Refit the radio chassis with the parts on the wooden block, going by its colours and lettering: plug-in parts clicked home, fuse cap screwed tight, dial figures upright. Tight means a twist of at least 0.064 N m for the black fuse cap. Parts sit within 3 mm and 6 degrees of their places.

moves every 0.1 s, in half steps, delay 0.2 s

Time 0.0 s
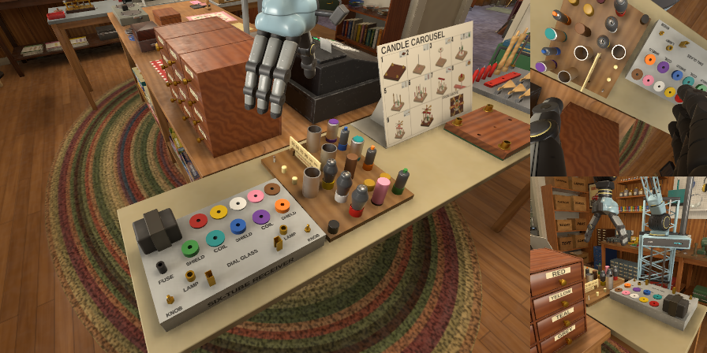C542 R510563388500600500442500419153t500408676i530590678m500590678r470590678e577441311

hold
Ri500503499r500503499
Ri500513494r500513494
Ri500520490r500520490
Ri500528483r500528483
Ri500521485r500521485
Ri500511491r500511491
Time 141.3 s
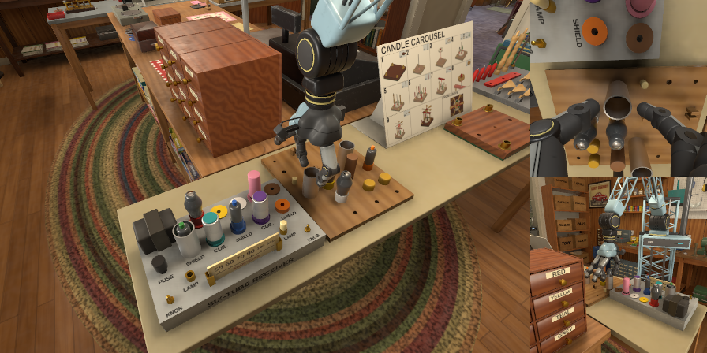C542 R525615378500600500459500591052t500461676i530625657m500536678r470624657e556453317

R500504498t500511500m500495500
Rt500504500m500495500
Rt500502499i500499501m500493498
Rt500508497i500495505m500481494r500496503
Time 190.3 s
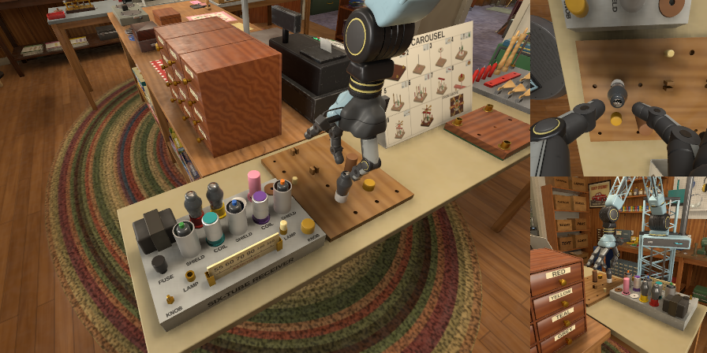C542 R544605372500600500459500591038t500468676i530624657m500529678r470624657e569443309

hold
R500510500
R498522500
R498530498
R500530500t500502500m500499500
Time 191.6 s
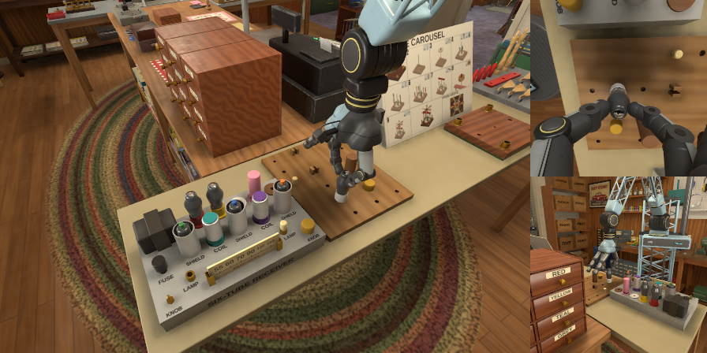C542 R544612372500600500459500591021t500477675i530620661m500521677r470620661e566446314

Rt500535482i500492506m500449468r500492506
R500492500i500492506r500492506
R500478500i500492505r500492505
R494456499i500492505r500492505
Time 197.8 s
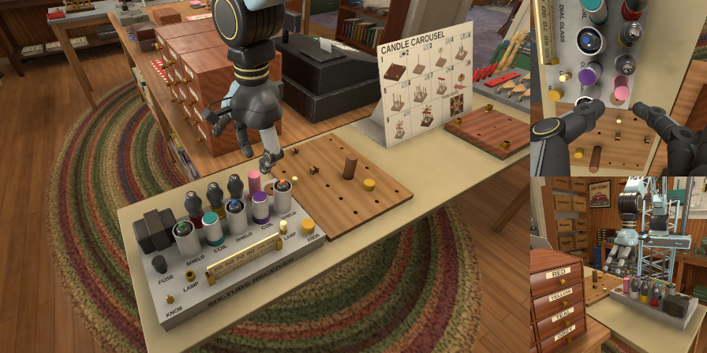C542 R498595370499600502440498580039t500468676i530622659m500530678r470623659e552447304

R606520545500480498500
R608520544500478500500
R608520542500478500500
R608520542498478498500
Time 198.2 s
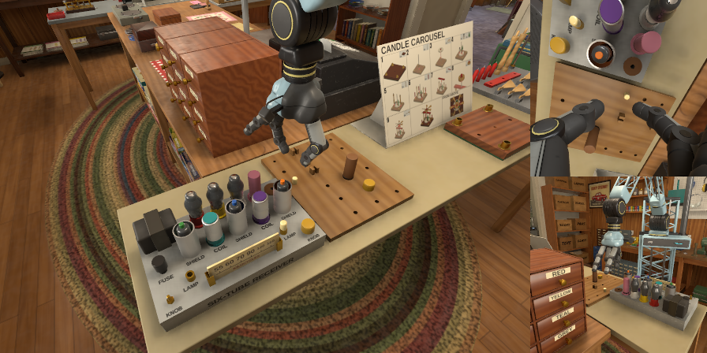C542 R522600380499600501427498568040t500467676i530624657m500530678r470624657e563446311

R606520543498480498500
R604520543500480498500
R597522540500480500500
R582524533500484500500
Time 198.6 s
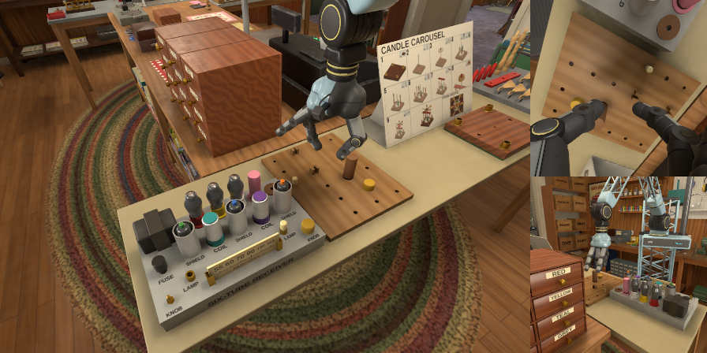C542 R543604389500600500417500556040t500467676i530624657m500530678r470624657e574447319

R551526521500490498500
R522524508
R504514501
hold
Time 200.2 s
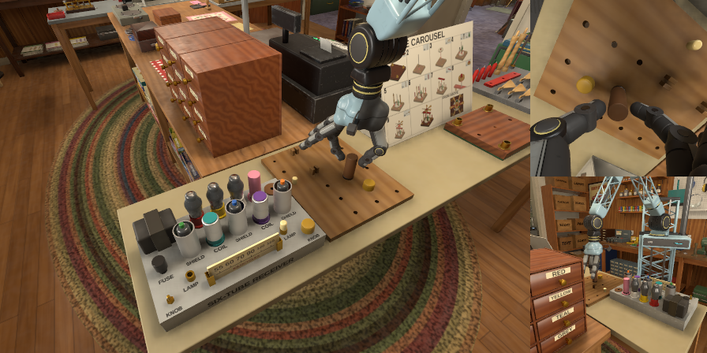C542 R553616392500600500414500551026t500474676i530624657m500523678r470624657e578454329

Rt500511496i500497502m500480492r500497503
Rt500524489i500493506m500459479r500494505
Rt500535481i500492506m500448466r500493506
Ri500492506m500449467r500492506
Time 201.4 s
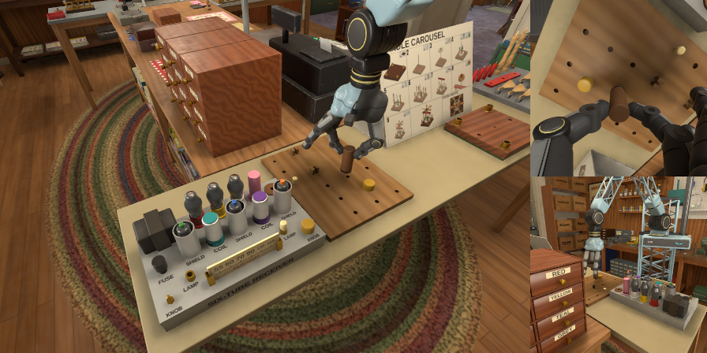C542 R545606390499600500413499550021t500477675i530600674m500521677r470601673e577449323

R396480465502494500500
R396488465502494502500i500497501m500447466r500497501
R395490463500494502500
R397492463500496502500
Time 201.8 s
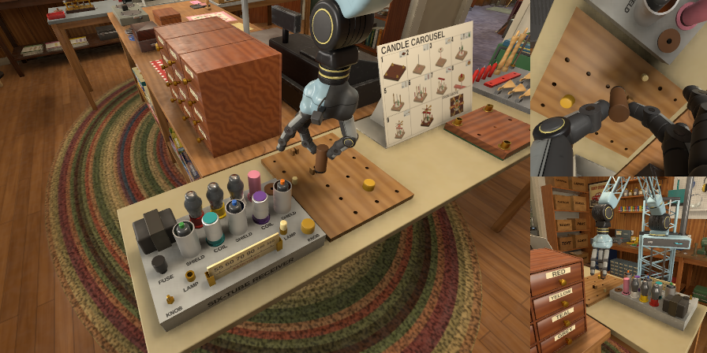C542 R524603383499600502412498547021t500477675i530595676m500521677r470596676e568448317

R399494464500496502500
R411498470500496502500
R430504477500496502500
R457510486
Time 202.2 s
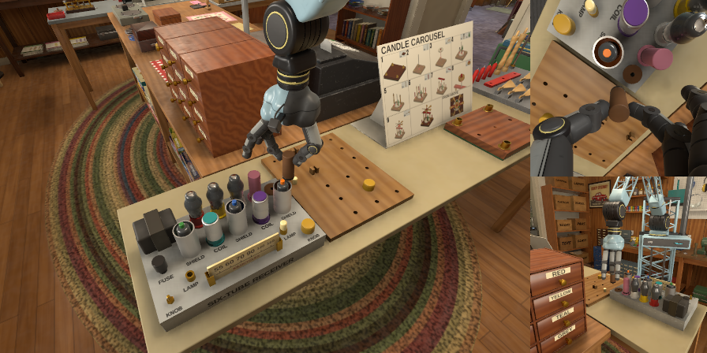C542 R505602376498600502410498544021t500477675i530594676m500521677r470595676e559449314

R480516492
R496512499
hold
hold
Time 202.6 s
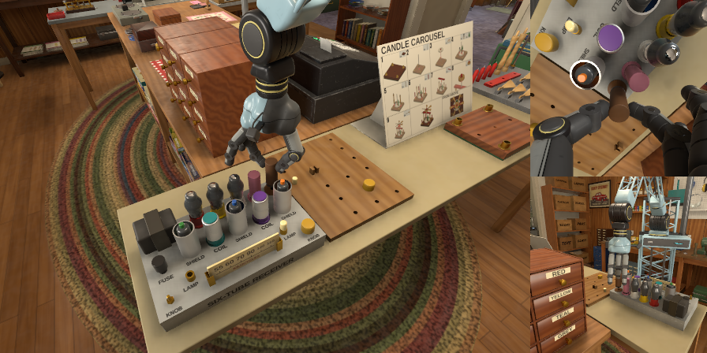C542 R500605375498600502410497543021t500477675i530594676m500521677r470595676e555451314

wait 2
R502500500
hold
R502508500
R502514500
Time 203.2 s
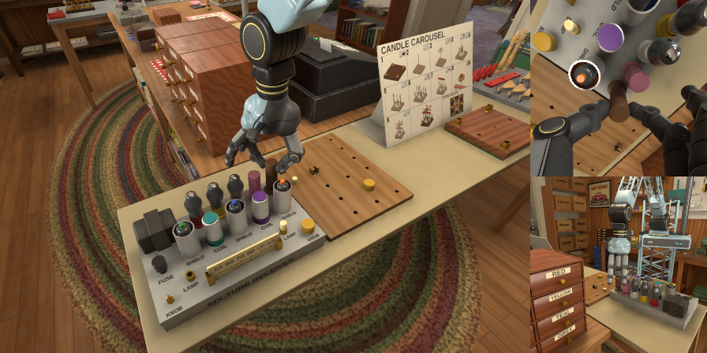C542 R501605375498600502410497543021t500477675i530594676m500521677r470595676e555451314

R502518500
R500516500
R500516500
R500518500
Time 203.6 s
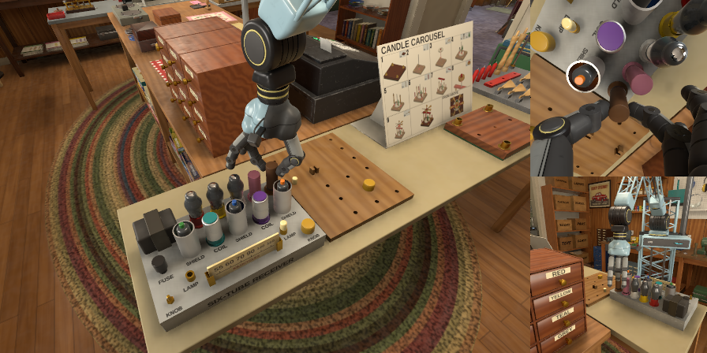C542 R501608374498600502410497543021t500477675i530594676m500521677r470595676e554453316

R500522500
R500526500
R500528500
R502524498
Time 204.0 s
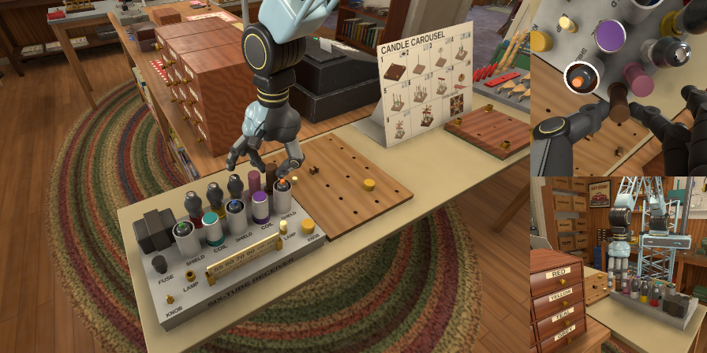C542 R501608375497600502410497543021t500478674i530594676m500522677r470595676e554453316

R500512502m500448468
R500502502
R500500502
hold
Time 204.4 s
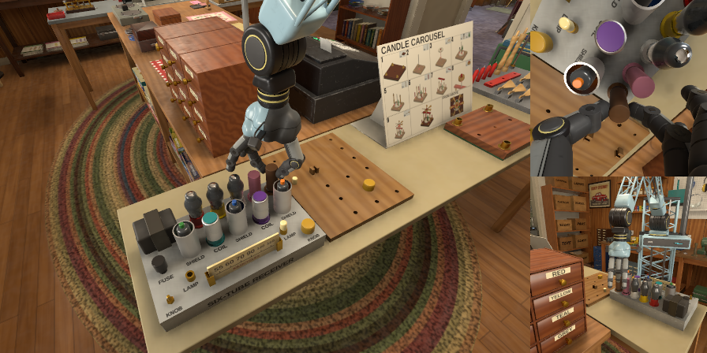C542 R501608374497600502410497543021t500477674i530594676m500521677r470595676e554453316

hold
Rt500518493m500471487
R500500502t500501500m500499500
Rt500499500m500500501
R500500502m500500499
R500500500t500500499m500500499
R500496500t500500499
R500484500t500496500i500502499m500504500r500502499
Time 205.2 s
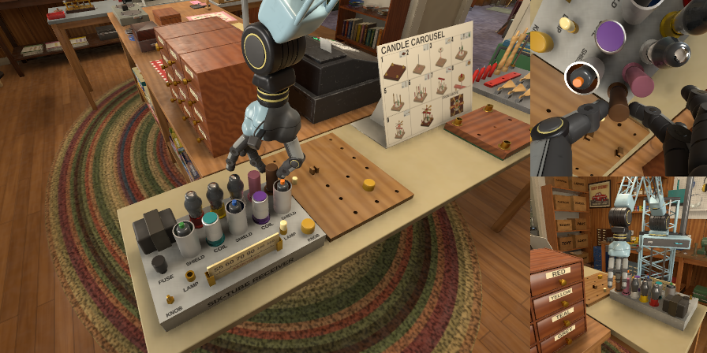C542 R501608374498600502410497543027t500474675i530594676m500524677r470595676e554453316

R502468500t500500501i500530481m500497500r500529481
R502446502t500509498i500525485m500484495r500524485
R507430505t500520493i500512493m500469487r500512493
R512440510498498498500t500498501i500509493m500503501r500510493
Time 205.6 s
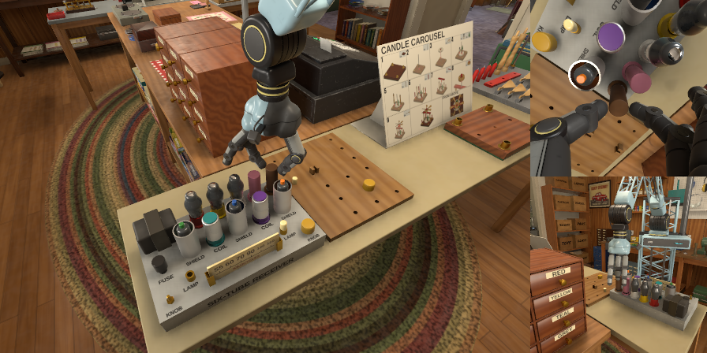C542 R501602375497600502410497543023t500475675i530616664m500520676r470615664e556450313

R519466517498496498500t500494503m500514506r500506495
R527510525498494498500r500506495
R535544532500494498500r500502498
R541576535500494498500t500498501i500501499
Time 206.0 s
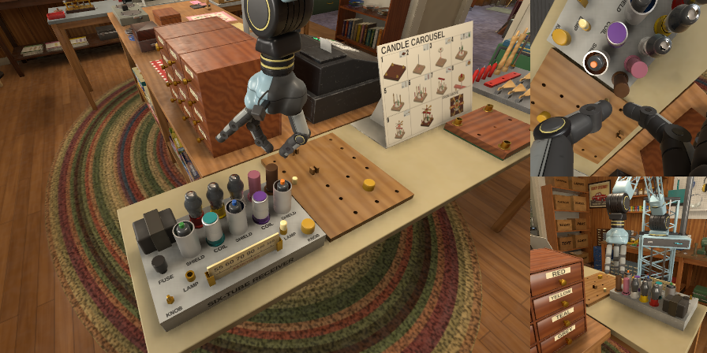C542 R505596378498600501409498541024t500476675i530624658m500522678r470621660e561447312

R542592537500494498500r500504496
R539596535500494498500
R534588530500494498500
R524568520r500504496
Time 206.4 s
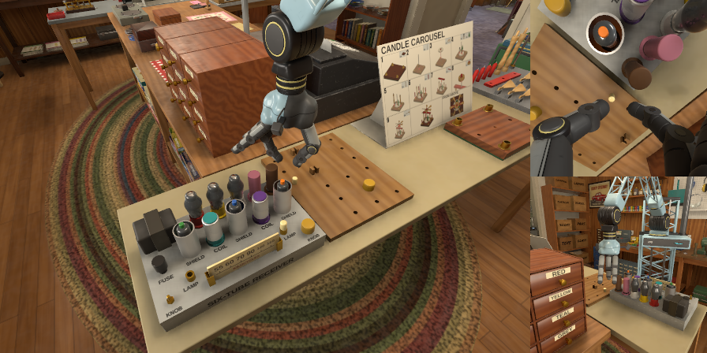C542 R513612385500600500407500537026t500475676i530623658m500523678r470622660e559456323

R512544510
R503518504i500502498
R500506500r500505496
hold
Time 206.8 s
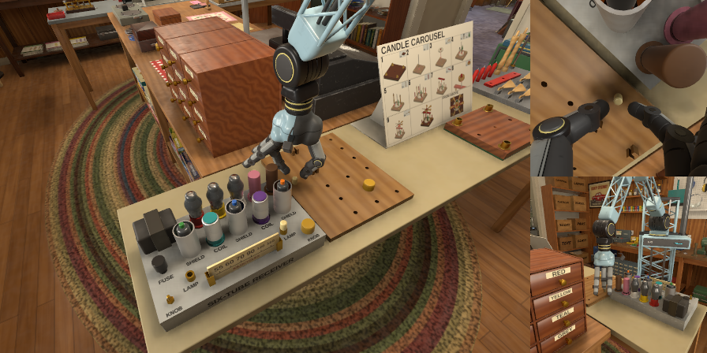C542 R516622388500600500407500536026t500475676i530623658m500523678r470622660e558462330

Rr500503497
hold
R500504498r500499500
R500514498
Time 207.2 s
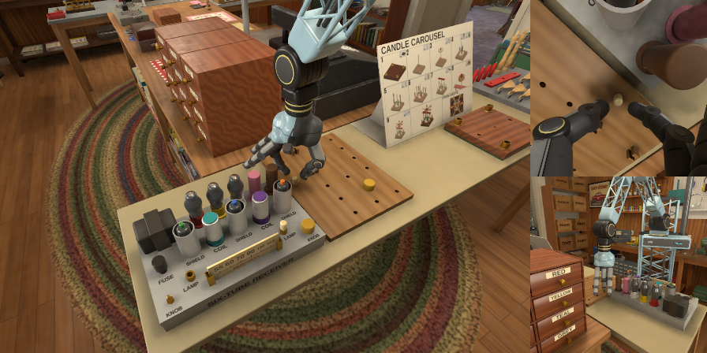C542 R516622388500600500407500536026t500475676i530623659m500523678r470625656e558462329

R500522498500498500500
R500526500r500501500
R500524500t500504500i500502498m500496500
R500518500t500505500m500494500
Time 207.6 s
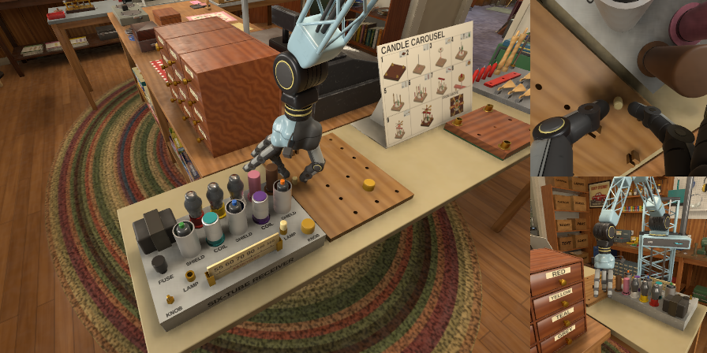C542 R516626388500600500406500535026t500475676i530623659m500523678r470625656e557464331

Rt500505500
R500502500t500505500m500494500
Rt500505500m500494500
Rt500505500m500494500
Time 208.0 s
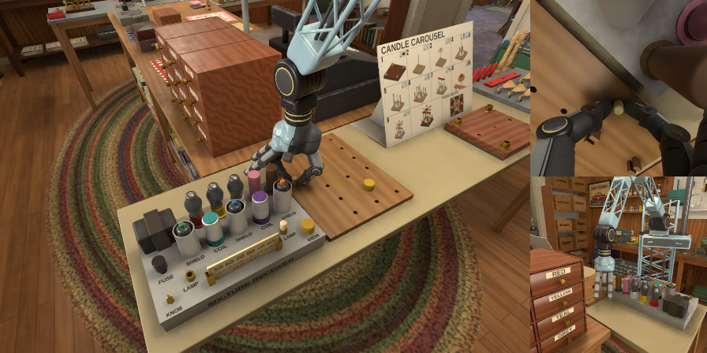C542 R516628387500600500406500535014t500479676i530622659m500517678r470625657e556466332

Rt500501499m500498499
Rt500513494i500501499m500478490r500498502
Rt500527486i500497502m500460475r500494505
R500500500t500536479i500494505m500448462r500491508
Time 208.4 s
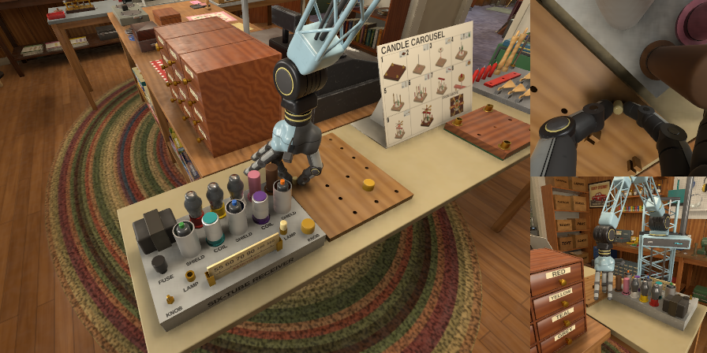C542 R516628388500600500406500535010t500481676i530622660m500515678r470625657e556466332

R500488500t500535480i500493506m500449463r500492507
R500470500t500533481i500494504r500492506
R498442498i500495503r500492506
R497418494500498500500i500495503r500494504
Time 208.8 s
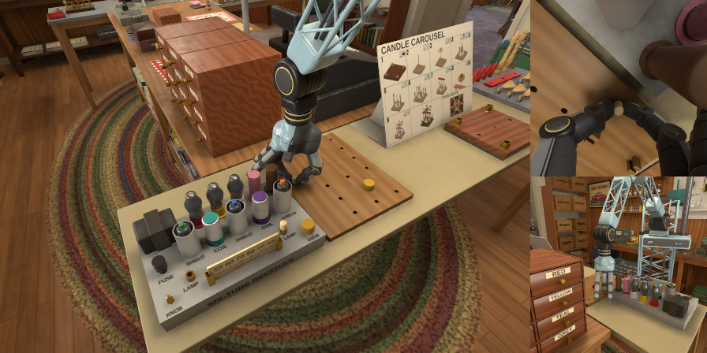C542 R516624388500600500406500535007t500484674i530611668m500514677r470612667e557464331

R491402485500496500500i500493504
R483396477498492500500i500492505
R473400464498486500500
R463408454498480500500i500495503r500503498
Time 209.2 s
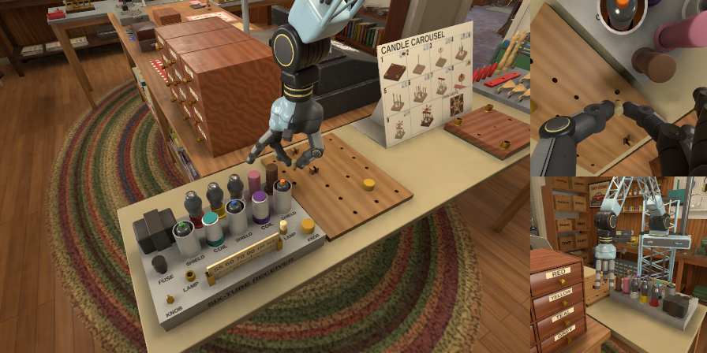C542 R513605384499600500405499531007t500484674i530603673m500514677r470604673e562454322

R451426438498474500500
R443442427498468500500
R437462418498466500500
R435476417498464502500
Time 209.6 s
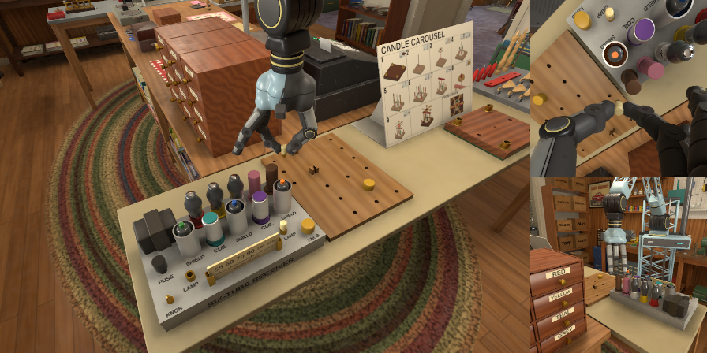C542 R503591371499600500401499512007t500484674i530600675m500514677r470604673e564445311

R433492415498464502500
R433502415498464502500
R432510413500464502500
R430514414500464502500
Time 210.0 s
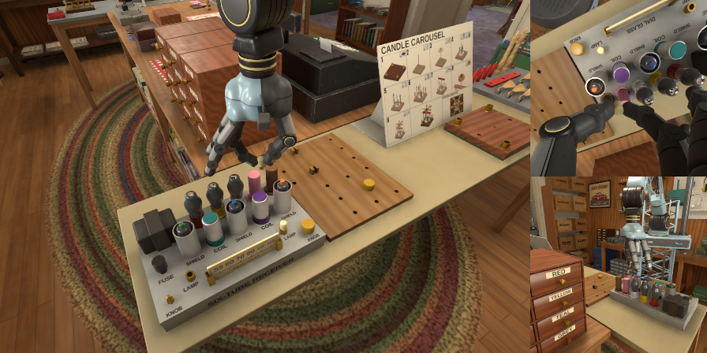C542 R490589354498600499401498487007t500484674i530600675m500514677r470604673e562443305

R430518414498464502500
R433522415498464502500
R435526415498464502500
R435530415501464504500
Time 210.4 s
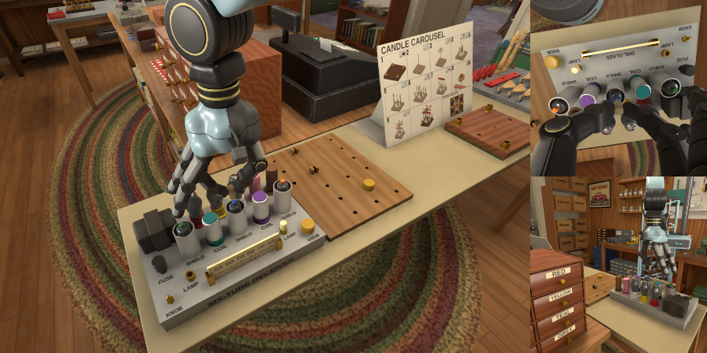C542 R478592339497600498406497465007t500484674i530600675m500514677r470604673e555444302

R436542419501466504500
R443552425500470502500
R454564440498476502500
R467568457498482502500
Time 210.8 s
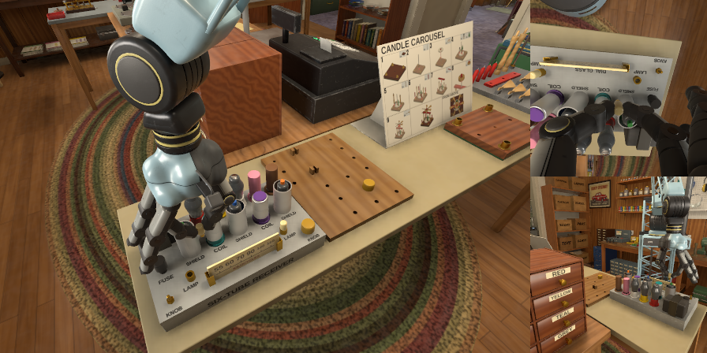C542 R464602320496600497419496442007t500484674i530600675m500514677r470604673e546449301

R482558479500490502500
R493540493500496502500
R500520498
hold
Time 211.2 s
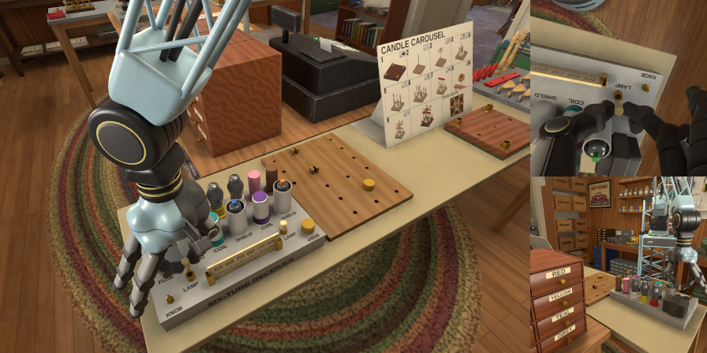C542 R460613316496600497423495437007t500484674i530600675m500514677r470604673e537455303

R500500500
hold
hold
hold
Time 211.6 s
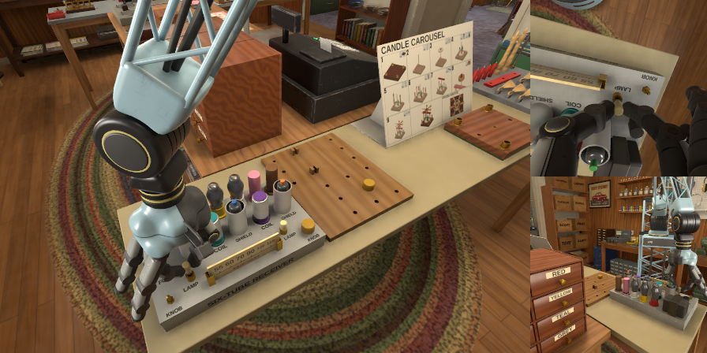C542 R460613316495600497423494437007t500484674i530600675m500514677r470604673e537456304

R500502502
R500506502
R500510500
R500512500
R500512500
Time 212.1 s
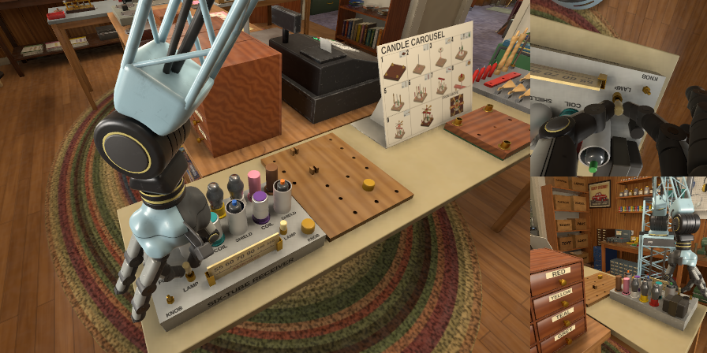C542 R460614316495600497423494437007t500484674i530600675m500514677r470604673e537456304

R500512500
R500508500
R500504500
hold
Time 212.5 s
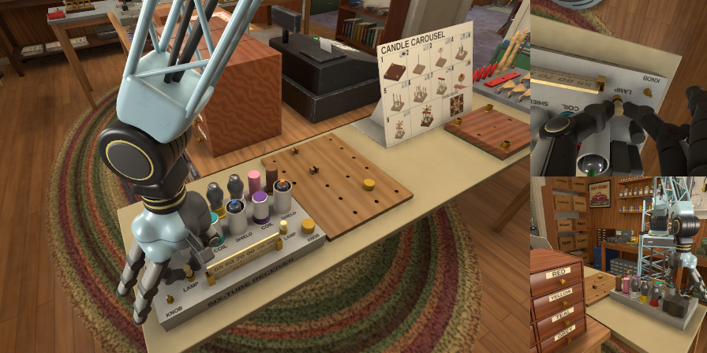C542 R460617316495600497423494437007t500484674i530600675m500514677r470604673e535457305

hold
R500508500
R500516500t500532483m500449462
R500520500
R500522500
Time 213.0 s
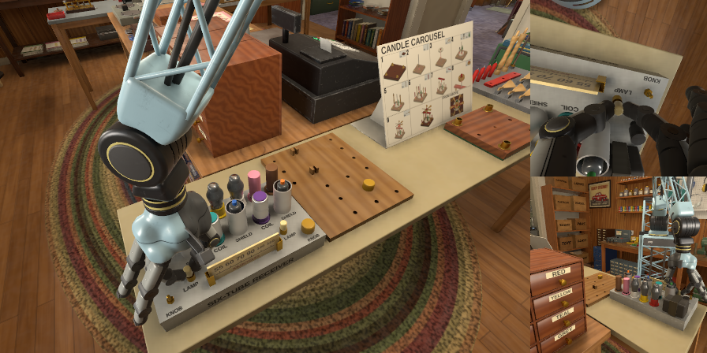C542 R460617316495600497423494437007t500484674i530600675m500514677r470604673e535458305

R500522500
Rt500533481m500450464
R500510500
R500498500
R500498498
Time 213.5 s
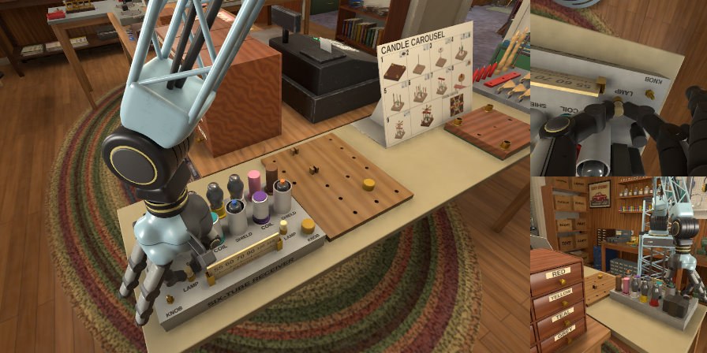C542 R461618316495600497423494437007t500484674i530600675m500514677r470605673e535458305

R500498498
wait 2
R498496500t500517492m500471485r500502499
Rt500501500m500499500r500501500
R500496500t500499500m500501500
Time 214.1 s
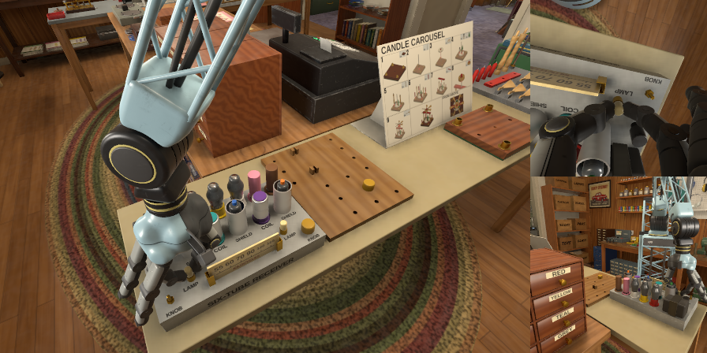C542 R461618316495600497423494437007t500484674i530600675m500514677r470605673e535458305

R500496500
Rt500500499m500500499
R500494500t500500499i500502499m500500499r500502499
R500482500t500496500i500503498m500505500r500503498
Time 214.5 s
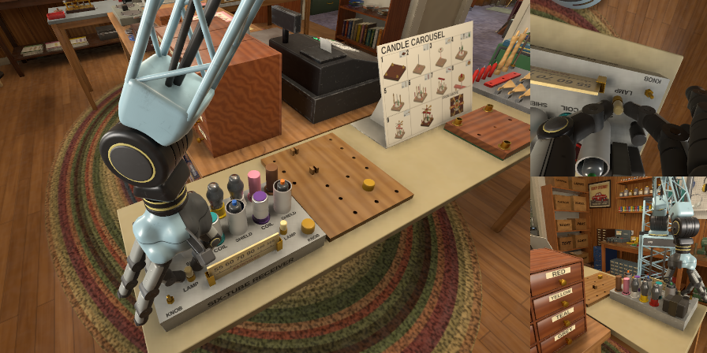C542 R460617316495600497423494437013t500480675i530600675m500516678r470604673e535458305

R504468501t500497500i500509495r500508495
R516450509500502498500t500494500i500512493m500507500r500510493
R534438520500504498500t500491501i500513491m500508500r500509494
R558440536500506498500t500488501i500512490m500510500
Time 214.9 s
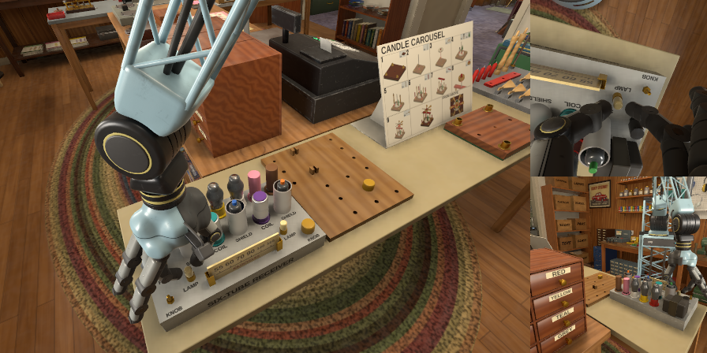C542 R462609317496600497422495437023t500476675i530611668m500522678r470612667e539454304

R581450550500510498500t500491501i500510492r500507495
R593462560500512498500t500496500r500509492
R598472563500512498500t500499500i500508493
R600480562500512498500i500505496r500505496
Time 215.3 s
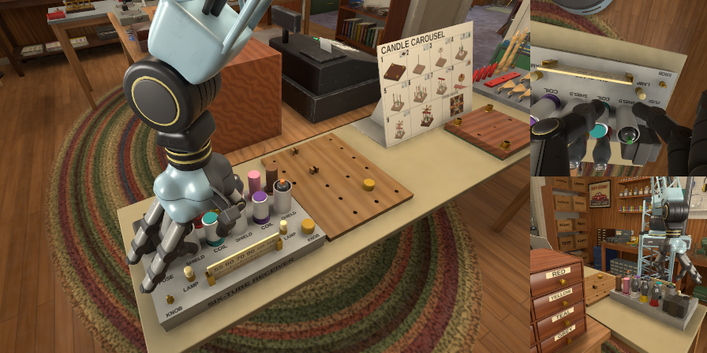C542 R476600326496600497419495442040t500467675i530619662m500531678r470620661e552446303

R600486564500512498500i500504496
R600490564502512498500
R602492564501512496500i500502498
R601492562501512496500
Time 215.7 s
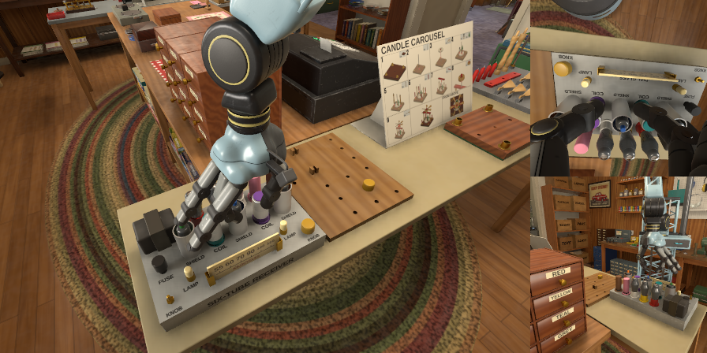C542 R499597341496600498414496450041t500467675i530624657m500531678r470624658e565441304

R600492562500512498500
R600492562502512498500
R602494564502512498500
R600494564502512498500e549496511
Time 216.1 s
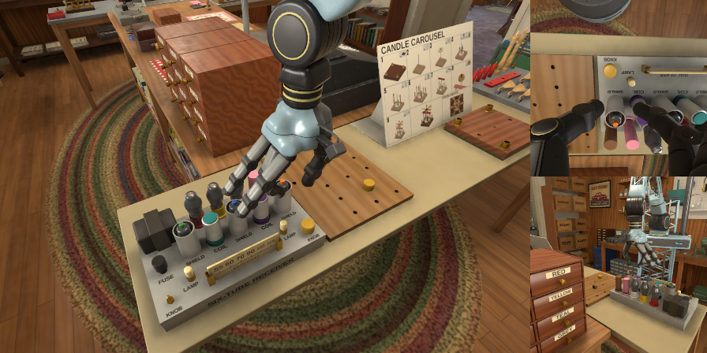C542 R519595353498600498410497457041t500467675i530625657m500531678r470624657e576438305

R600496564502512498500e548498515
R600502562502512498500
R600510562502512498500
R597522561502512498500
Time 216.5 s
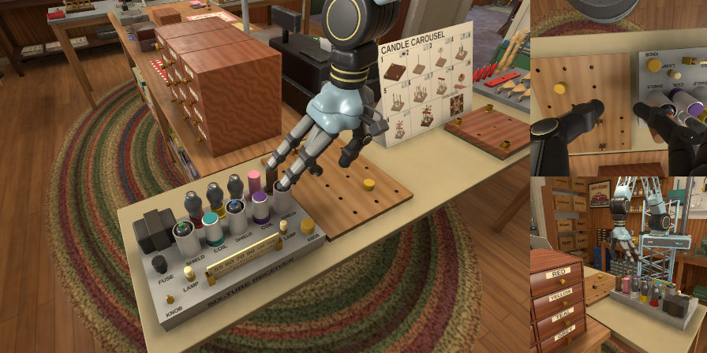C542 R537595365498600499407498464041t500467675i530625657m500531678r470624657e586437308

R595536559502512498500
R585556553502512498500
R572574545502510498500
R551590531
